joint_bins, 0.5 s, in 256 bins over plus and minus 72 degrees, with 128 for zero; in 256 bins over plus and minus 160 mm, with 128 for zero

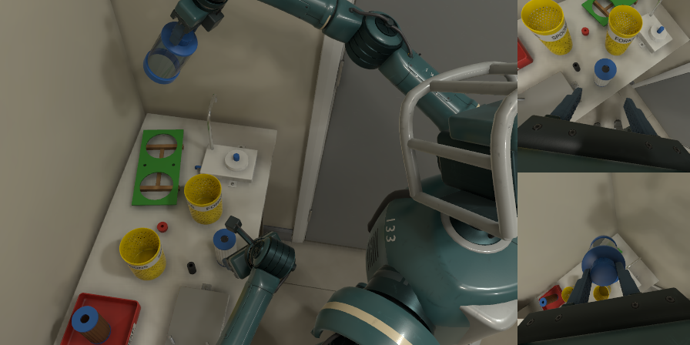R joints 111 4 -83 33 86 -81 -152, 693 -74 484, 51 12 -85, 7 -99 -10, 43. L joints 37 46 -58 141 -148 93 57, 370 130 170, 50 -15 -85, -29 -96 0, 76. Torso joints 459. Base. Camera 89 439 1106, 34 -44 -83, -78 -62 1

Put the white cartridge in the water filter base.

128 128 128 128 128 128 128 76 131 118 126 103 126 116 119 176 128 128 128 128
